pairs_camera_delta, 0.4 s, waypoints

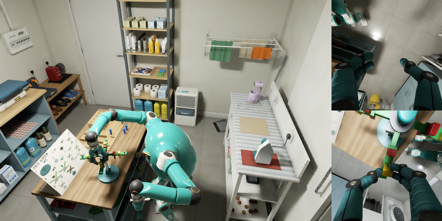R -446 350 1423, 4 81 59, 90 -29 33, 16, tips 0 -18 145, 12 14 146, -12 17 147. L -145 578 1190, 1 82 57, 13 57 -81, 59, tips 0 39 145, 12 -37 146, -12 -37 146. Base. Camera 2201, -2 -81 -58

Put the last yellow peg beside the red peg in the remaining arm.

R: position x=+1 y=+22 z=+18 rotation rx=-0.1 ry=+0.1 rz=+0.0 grip=-15 thumb thumb_x=+0 thumb_y=+6 thumb_z=-2 index index_x=+0 index_y=+0 index_z=+0 middle middle_x=+0 middle_y=-9 middle_z=-3 | L: position x=+0 y=+0 z=+0 grip=+1 thumb thumb_x=+0 thumb_y=+0 thumb_z=+0 index index_x=+0 index_y=+0 index_z=+0 middle middle_x=+0 middle_y=+0 middle_z=+0 | base forward=+0 left=+0 turn_left=+0.0
